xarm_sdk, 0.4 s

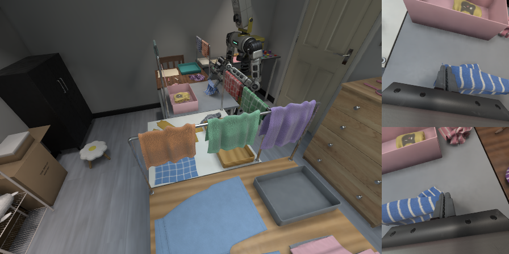R 321 -101 904, 61 -1 -79, -1 -100 0, 2. L 322 101 904, 61 -1 -79, -1 -100 0, 2. Base. Camera 802 1453 1583, -12 -76 -64, -98 21 -6
right.set_servo_cartesian([320.9, -101.3, 903.7, 179.9, -37.9, -0.4])
right.set_gripper_position(14)
left.set_servo_cartesian([321.7, 101.0, 903.8, 179.8, -37.7, -0.4])
left.set_gripper_position(18)
base.move(0.0, 0.0, 0.0)

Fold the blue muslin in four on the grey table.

right.set_servo_cartesian([314.4, -102.0, 897.7, 179.8, -37.8, -0.4])
right.set_gripper_position(22)
left.set_servo_cartesian([315.8, 101.6, 897.8, 179.9, -38.2, -0.5])
left.set_gripper_position(23)
base.move(0.1, 0.0, 0.0)
